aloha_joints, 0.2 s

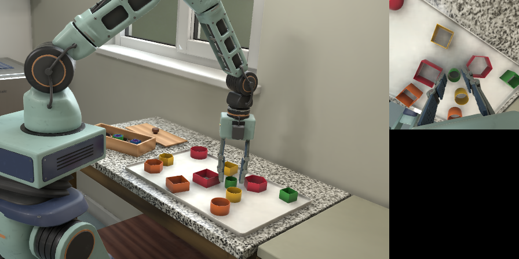R joints 50 45 11 103 -14 34 -58, 402 -326 45, 0 1 -100, 46 -89 -1, 47. Torso joints 371. Base. Camera -702 -750 557, 85 43 -31, 47 -88 6
[0.877, 0.785, 0.201, 1.790, -0.241, 0.596, -1.007, 0.34, 0.371, 0.000, 0.000, 0.000]

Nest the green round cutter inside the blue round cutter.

[0.876, 0.788, 0.199, 1.791, -0.242, 0.589, -1.006, 0.34, 0.371, 0.000, 0.000, 0.000]
